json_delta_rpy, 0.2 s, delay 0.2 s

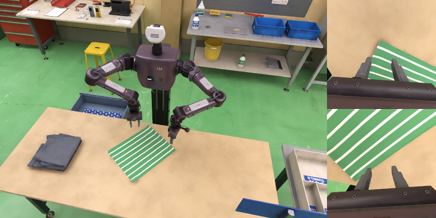R 349 -116 922, 9 -2 -100, 34 -94 5, 47. L 425 189 915, 9 -5 -99, 95 -28 10, 47. Base. Camera 1377 275 2217, -69 -12 -72, -18 98 1

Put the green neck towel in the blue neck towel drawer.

{"right": {"position": {"x": 29.7, "y": -24.0, "z": 2.3}, "rotation": {"roll": 1.0, "pitch": -0.3, "yaw": -5.0}, "grip": 0.46}, "left": {"position": {"x": -5.2, "y": -0.2, "z": 2.3}, "rotation": {"roll": 0.9, "pitch": 1.3, "yaw": 3.7}, "grip": 0.46}}
